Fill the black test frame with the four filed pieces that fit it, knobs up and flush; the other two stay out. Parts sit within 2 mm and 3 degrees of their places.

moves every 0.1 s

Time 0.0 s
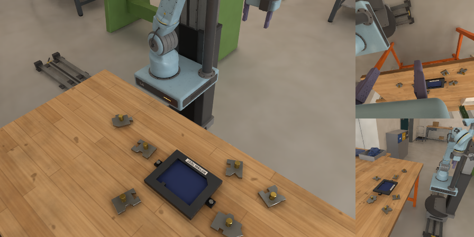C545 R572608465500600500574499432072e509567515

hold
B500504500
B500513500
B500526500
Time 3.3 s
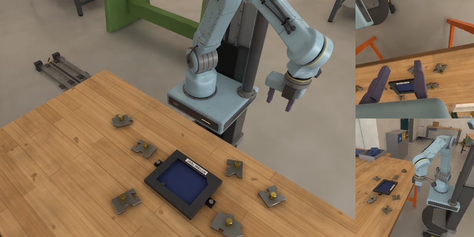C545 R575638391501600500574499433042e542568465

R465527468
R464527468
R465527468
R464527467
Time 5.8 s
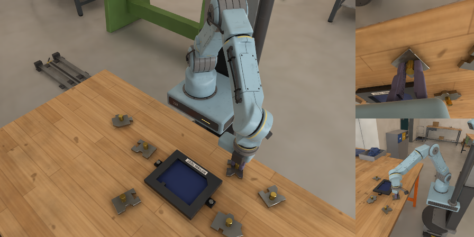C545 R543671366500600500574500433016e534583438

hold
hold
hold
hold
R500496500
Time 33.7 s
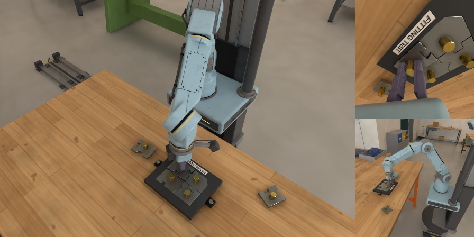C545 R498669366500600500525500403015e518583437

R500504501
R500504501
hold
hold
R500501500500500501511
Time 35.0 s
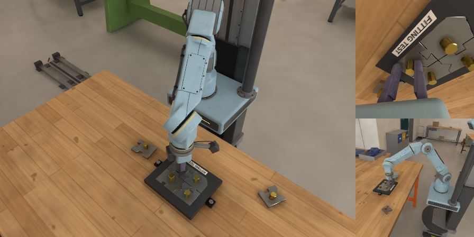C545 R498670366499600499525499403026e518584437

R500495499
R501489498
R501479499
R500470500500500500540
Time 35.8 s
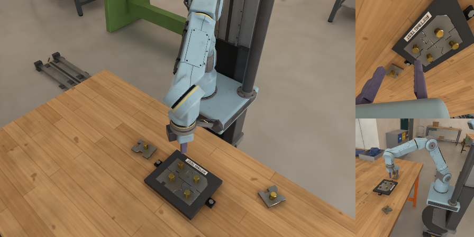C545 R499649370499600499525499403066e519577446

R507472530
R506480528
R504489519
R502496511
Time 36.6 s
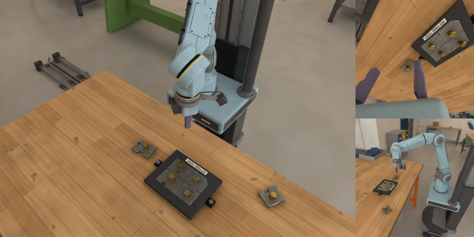C545 R503640382499600499525499403072e521569459

hold
hold
hold
hold
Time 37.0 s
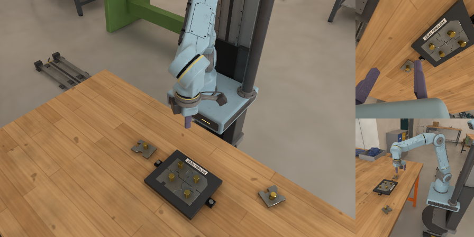C545 R503640382500600499525499403072e521569459

hold
hold
hold
hold
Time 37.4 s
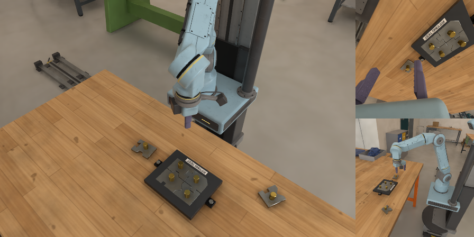C545 R503640382500600499525499403072e521569459

done
